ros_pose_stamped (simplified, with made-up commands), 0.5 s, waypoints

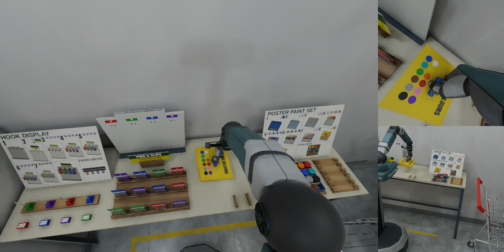R 128 557 139, -8 -49 -87, 14 86 -50, 0, tips 45 52 117, 20 46 120, 5 40 64. Base. Head 83 52. Camera -51 249 825, 8 62 -78, 99 -12 0
pose: {position: {x: 0.1276, y: 0.5566, z: 0.1389}, orientation: {x: -0.079, y: -0.963, z: 0.256, w: 0.022}}
gripper: {position: 0.0000}
thumb: {thumb_x: 0.0448, thumb_y: 0.0521, thumb_z: 0.1167}
index: {index_x: 0.0201, index_y: 0.0460, index_z: 0.1196}
middle: {middle_x: 0.0055, middle_y: 0.0397, middle_z: 0.0636}
base: {forward: 0.0000, left: 0.0000, turn_left: 0.000}
head: {pan: 1.448, tilt: 0.899}

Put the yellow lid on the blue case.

pose: {position: {x: 0.1194, y: 0.5490, z: 0.1353}, orientation: {x: 0.096, y: -0.963, z: 0.248, w: -0.047}}
thumb: {thumb_x: 0.0380, thumb_y: 0.0524, thumb_z: 0.1182}
index: {index_x: 0.0202, index_y: 0.0441, index_z: 0.1186}
middle: {middle_x: 0.0055, middle_y: 0.0398, middle_z: 0.0635}
base: {forward: -0.0003, left: 0.0000, turn_left: 0.000}
